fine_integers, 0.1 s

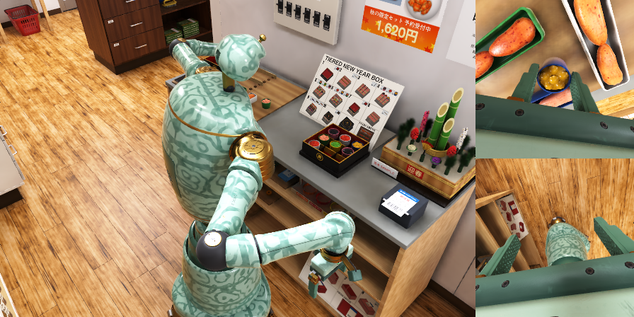R 165 -547 159, 1 0 -100, -94 -34 -1, 110. L 303 646 71, 0 0 -100, -35 -94 0, 47. Base. Camera -238 -1050 1112, 24 73 -65, 94 -34 -4
16505,-54714,15888,-25643,18036,-133,11000,30307,64567,7063,30879,-5589,88,4656,0,0,0

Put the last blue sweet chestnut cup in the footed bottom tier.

16478,-54749,15864,-25637,18032,-131,11000,31307,61606,10229,30855,-5591,63,4219,-12,-31,2
